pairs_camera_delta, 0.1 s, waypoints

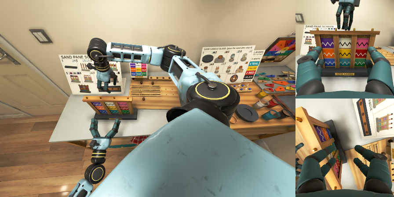R -223 -71 568, -14 53 84, 31 -78 54, 46, tips 18 -31 131, 19 31 131, -19 31 130, -19 -31 131. L -224 127 531, 1 -87 49, 100 1 0, 110, tips 19 63 131, 19 -63 131, -19 -63 131, -19 63 131. Base. Head -49 55. Camera 659, 0 -57 -82

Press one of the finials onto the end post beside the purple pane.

R: position x=+48 y=-26 z=+58 rotation rx=+6.5 ry=+5.6 rz=+27.2 grip=+1 thumb thumb_x=+0 thumb_y=+0 thumb_z=+0 index index_x=+0 index_y=+1 index_z=+0 middle middle_x=+0 middle_y=+1 middle_z=+0 ring ring_x=+0 ring_y=+0 ring_z=-1 | L: position x=-1 y=+0 z=+0 rotation rx=-0.3 ry=+0.2 rz=-0.1 grip=-1 index index_x=+0 index_y=+0 index_z=+0 middle middle_x=+0 middle_y=+0 middle_z=-1 ring ring_x=+0 ring_y=+0 ring_z=+0 | base forward=+0 left=-1 turn_left=+0.1 | head pan=+0.3 tilt=-0.5
